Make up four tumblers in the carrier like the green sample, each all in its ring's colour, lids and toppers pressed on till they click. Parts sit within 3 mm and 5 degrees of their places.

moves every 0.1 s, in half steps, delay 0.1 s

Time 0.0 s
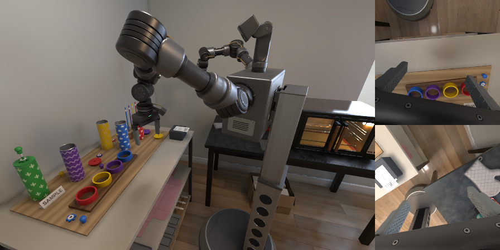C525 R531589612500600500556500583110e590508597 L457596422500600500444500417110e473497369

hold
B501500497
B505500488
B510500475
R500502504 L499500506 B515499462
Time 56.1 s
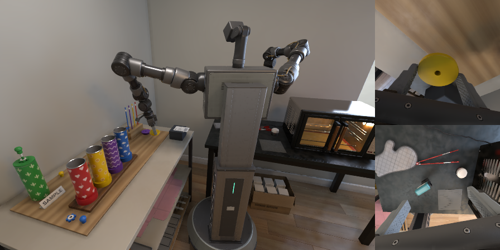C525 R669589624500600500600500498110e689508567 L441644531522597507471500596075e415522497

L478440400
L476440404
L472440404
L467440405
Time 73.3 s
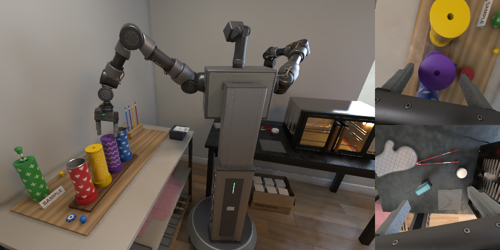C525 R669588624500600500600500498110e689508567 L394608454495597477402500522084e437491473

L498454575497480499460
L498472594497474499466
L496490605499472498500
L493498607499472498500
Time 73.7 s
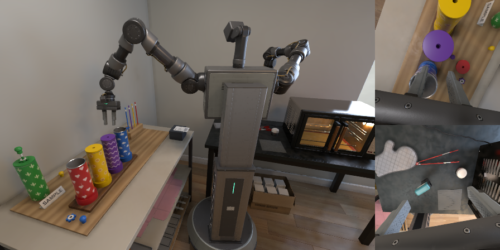C525 R669589624500600500600500498110e689508567 L394600470498597475400500507029e439485483

L491500608499470498500
L494500609499470498500
L496500612499470498500
L498498611497470499500
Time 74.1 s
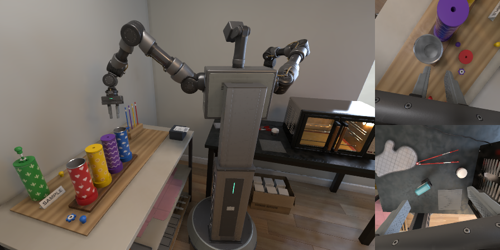C525 R669588624500600500600500498110e689508567 L392600492505596474401501486028e434487494

L495498610498470501500
L495500610500472500500
L495500610499470498500e482526564
L495498610499470498500
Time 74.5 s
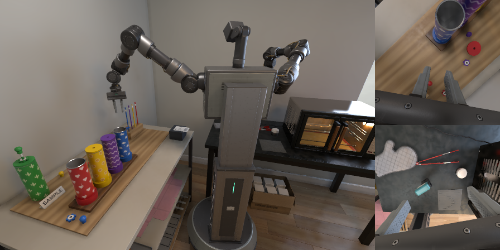C525 R669589624500600500600500498110e689508567 L391599515510596474406501466028e430492505

L496498609497470499500
L498498611500472500500
L496500612500470500500
L494500609499470498500
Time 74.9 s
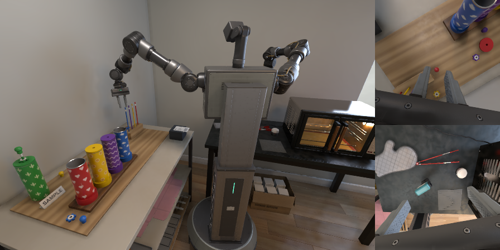C525 R669589624500600500600500498110e689508567 L390599538516596475416501446028e427498520

L494500609499472498500
L495500603499474498500
L496498583500478500500
L499498558500484500500
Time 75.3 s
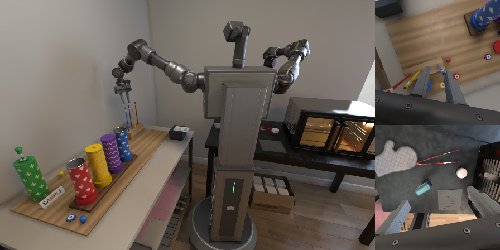C525 R669589624500600500600500498110e689508567 L389599560522595478428500431028e427507537

L498498527
L500498507
hold
hold
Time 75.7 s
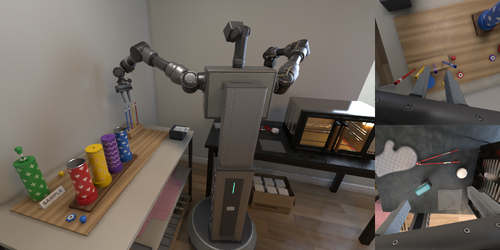C525 R669589624500600500600500498110e689508567 L389599565523595479432500427028e428510544

hold
L500518500
L500538500
L501556497
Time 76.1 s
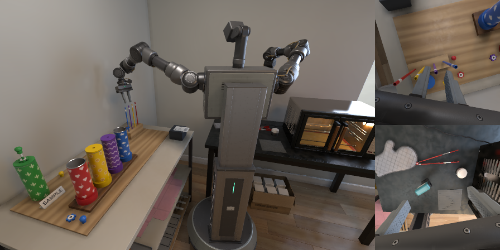C525 R669589624500600500600500498110e689508567 L389601565523595479431500427028e428511543

L499562498499498503500
L500558500
L500546500
L502532499
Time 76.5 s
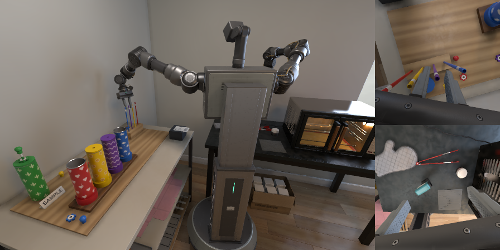C525 R669589624500600500600500498110e689508567 L389613565522595479432499427028e425517543

L503518501
hold
L500502500
hold
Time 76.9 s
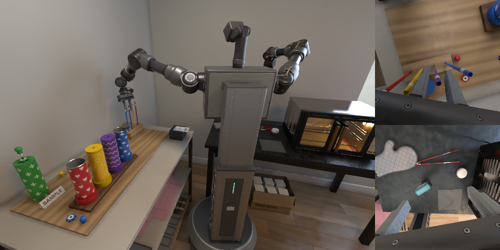C525 R669589624500600500600500498110e689508567 L389616565522595479432499427028e423520543

L500500500500500500480
hold
hold
hold
hold
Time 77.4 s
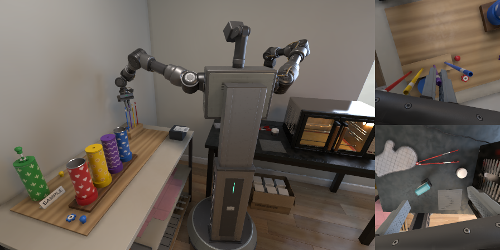C525 R669589624500600500600500498110e689508567 L389616565522595479432499427008e423520543

L499500498500500500497
hold
hold
hold
hold
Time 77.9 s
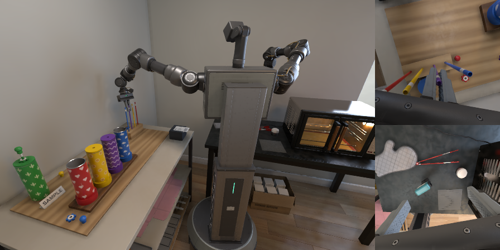C525 R669589624500600500600500498110e689508567 L389616565522595479432500427007e423520543

L500474500
L500446500e517460501
L502416499
L503394498
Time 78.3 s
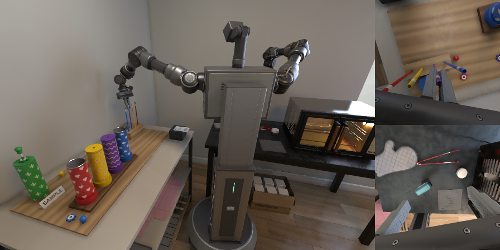C525 R669589624500600500600500498110e689508567 L389610565522595479432500427007e425517543

L503380493
L501382490
L501384487
L500386486499498498500
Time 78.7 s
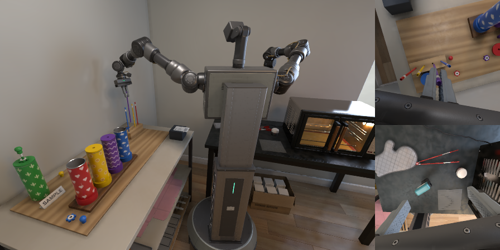C525 R669589624500600500600500498110e689508567 L389586564522595479432500427007e432503543

L502384484
L503384482500498500500
L502386477498496501500
L503390467498494501500
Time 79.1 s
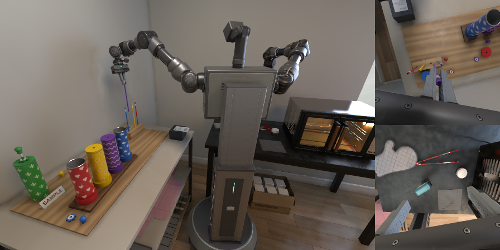C525 R669589624500600500600500498110e689508567 L390561560522595480433500426007e441493545

L503404446499492498500
L501418423499490498500
L501442402499488498500
L504464391500486500500e503474460
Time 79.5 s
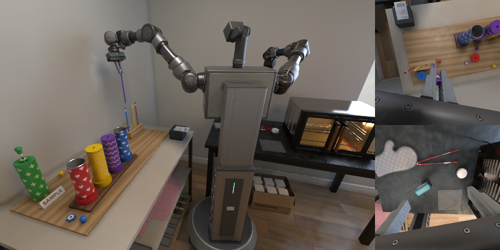C525 R669589625500600500600500498110e689508567 L390542548524595481438500421007e447486545

L504484384500484500500e496478453
L504496384497484499500e494478442
L503502382497484499500
L503502382497484499500
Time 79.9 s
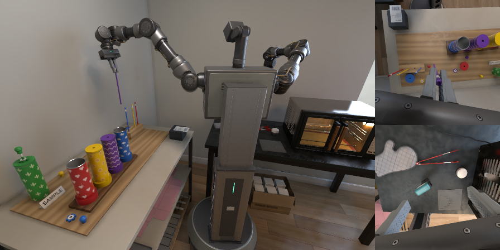C525 R669589624500600500600500498110e689508567 L391539525526595484447500415007e447480534

L503502382497484499500
L504502381497486499500
L503502382500486500500
L503502382500484500500
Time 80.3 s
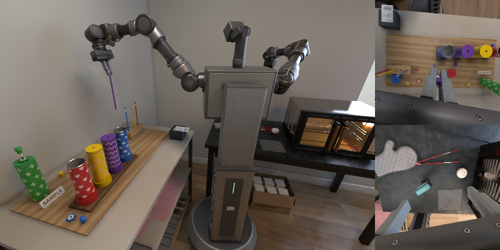C525 R669589624500600500600500498110e689508567 L392539501527595487457500410007e446477521

L503502382498484501500
L501502383497484499500
L502512385497484499500
L502528389497486499500
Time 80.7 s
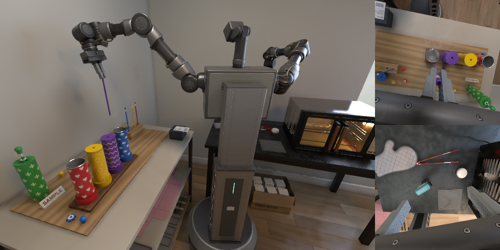C525 R669589624500600500600500498110e689508567 L392539476529595490468500405007e443478509

L501550402500488500500
L501568416500490500500
L501566442498492501500
L500552467
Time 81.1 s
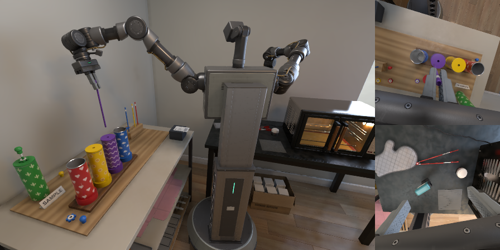C525 R669589624500600500600500498110e689508567 L393550457530595493476501403007e439483494

L500528488
L500510500
hold
hold
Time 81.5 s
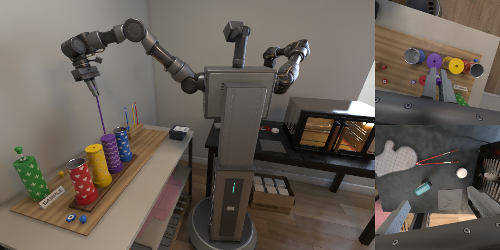C525 R669589624500600500600500498110e689508567 L393556455529595493477500403007e438485488

hold
L511506495
L520514494
L518516495
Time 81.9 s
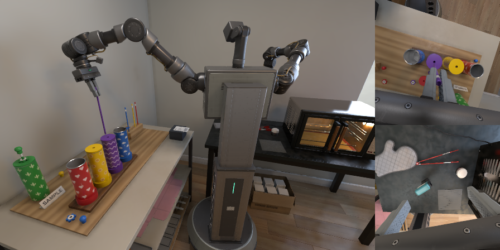C525 R669589624500600500600500498110e689508567 L394556454529595493477499403007e439484487

L509514496
L502512499
L500514500
L498514501
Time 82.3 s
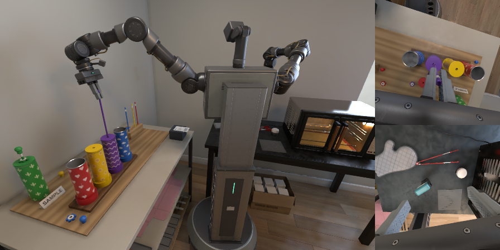C525 R669589624500600500600500498110e689508567 L396559454529595493477500403007e441483483

L500512500
L502506499
L502502499
hold
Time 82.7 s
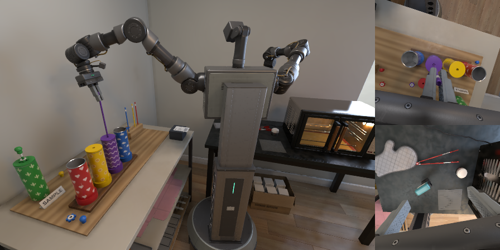C525 R669589624500600500600500498110e689508567 L396561454529595493477500403007e440484481

hold
L498524501
L500552500
L500584500e491528456
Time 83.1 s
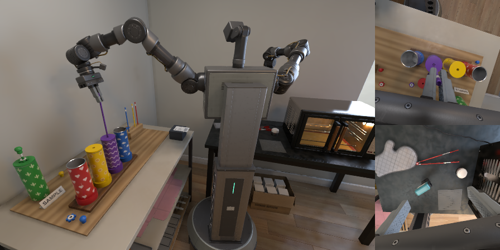C525 R669589624500600500600500498110e689508567 L396565454529595493477499403007e440484480

L499604498
L499614498
L500616500
L500616500
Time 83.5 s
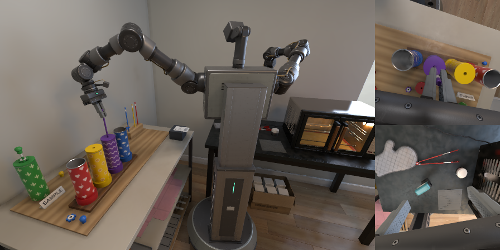C525 R669589624500600500600500498110e689508567 L396586454530595493477500403007e438492470

L500608500500500500500
L500584500
L501556502
L501532502
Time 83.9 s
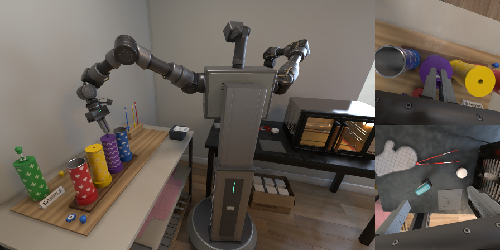C525 R669588624500600500600500498110e689508567 L396606454530595493477500403007e432505463

L502518499
L502506499
L500502500
L500500500
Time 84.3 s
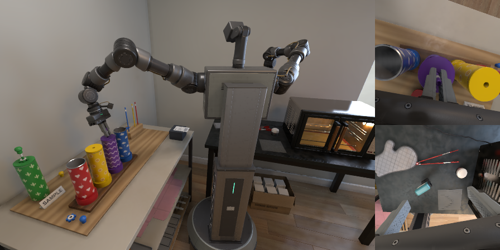C525 R669589624500600500600500498110e689508567 L396609454530595493477500403007e431508461

hold
hold
L500500500500500500513
hold
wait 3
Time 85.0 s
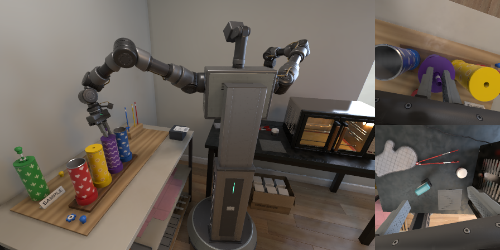C525 R669589624500600500600500498110e689508567 L396609454530595493477500403020e431508461

hold
L500486500
L500462500
L502438499
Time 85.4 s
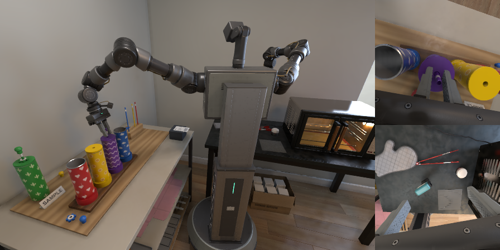C525 R669589624500600500600500498110e689508567 L396608454530595493477500403020e431508462

L503422501
L501430513500502500508
L499458536501508502500
L498486568503516501500
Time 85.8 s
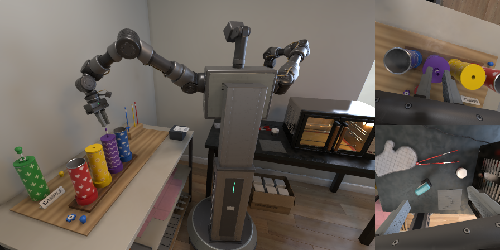C525 R669589624500600500600500498110e689508567 L396594455529595492476499403027e435499465

L495502596503524501500e496482534
L494508613504528502500
L496506619504530502500
L497506621502530503500
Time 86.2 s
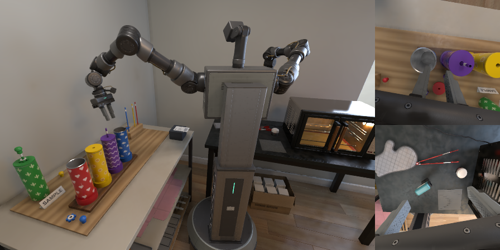C525 R669589624500600500600500498110e689508567 L395594475526596489460501408028e434496471

L497506618502528503500
L497506618505528504500
L495506618507528503500
L495508618504528502500
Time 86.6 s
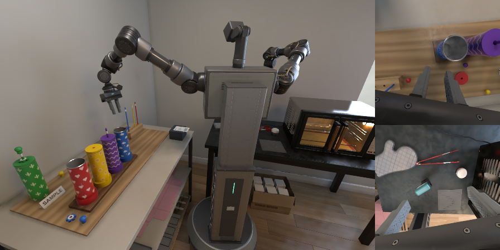C525 R669589624500600500600500498110e689508567 L394595500521597486441501419028e430496482

L496506619504530502500
L497506621505530504500e483508577
L496506619505528504500
L496506619505528504500
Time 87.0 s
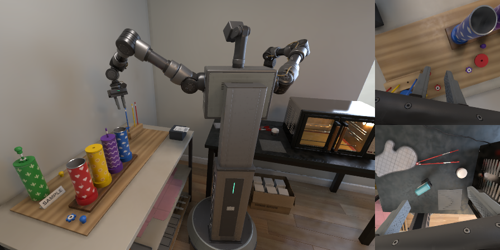C525 R669589624500600500600500498110e689508567 L393596525516597484426502433028e426497496

L496506619504530502500
L496506619504530502500
L496506619505528504500
L494506620505528504500e515512602
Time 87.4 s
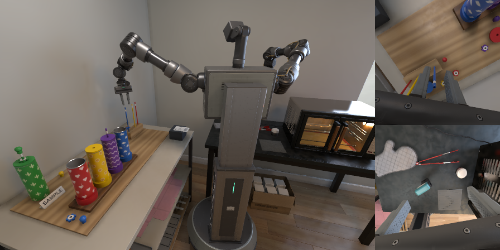C525 R669589624500600500600500498110e689508567 L392597549511598484413501450028e424501515

L495504618505528504500
L498504604504526502500
L500504581504520502500
L498502549504512502500
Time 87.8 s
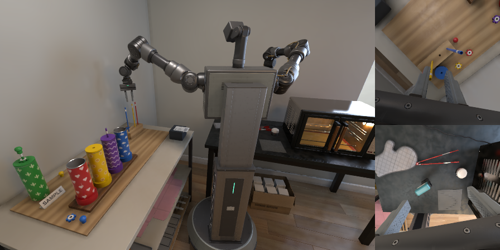C525 R669589624500600500600500498110e689508567 L391599572506599484406501467028e428504536

L497498521503506501500
hold
hold
hold
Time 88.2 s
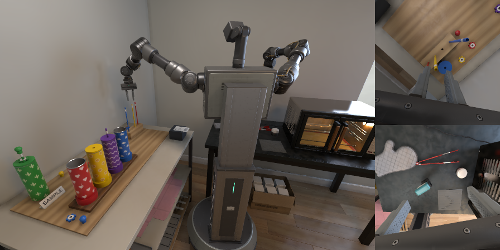C525 R669589624500600500600500498110e689508567 L391599576505599485404501471028e430505541

L500518500
L502538499498500501500
L502556499
L502562499
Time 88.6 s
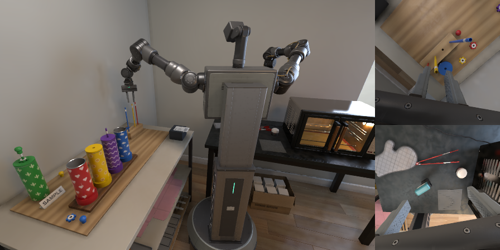C525 R669589624500600500600500498110e689508567 L391604576505599484404500471028e429507541

L500558500501500502500
L502546499
L502530499
L502516499
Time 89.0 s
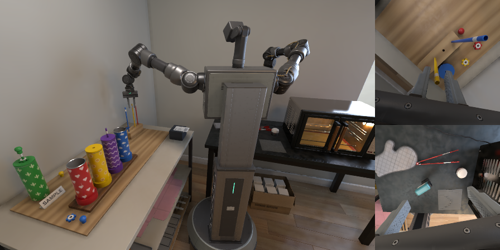C525 R669589624500600500600500498110e689508567 L391615576504599485404499471028e426514542

L500506500
hold
L500500500
L500500500500500500480
hold
